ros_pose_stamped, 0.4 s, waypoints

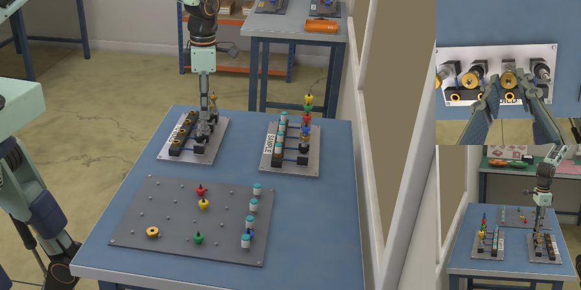R 469 333 101, 1 1 -100, 35 -94 0, 25. Base. Camera 863 -750 673, -27 82 -51, 95 31 0
pose: {position: {x: 0.4685, y: 0.3331, z: 0.1008}, orientation: {x: -0.984, y: -0.176, z: -0.004, w: 0.003}}
gripper: {position: 0.0252}
base: {forward: 0.0000, left: 0.0000, turn_left: 0.000}

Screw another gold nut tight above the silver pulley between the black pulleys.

pose: {position: {x: 0.4677, y: 0.3334, z: 0.1008}, orientation: {x: -0.965, y: 0.262, z: -0.002, w: 0.004}}
gripper: {position: 0.0157}
base: {forward: -0.0002, left: 0.0000, turn_left: 0.000}
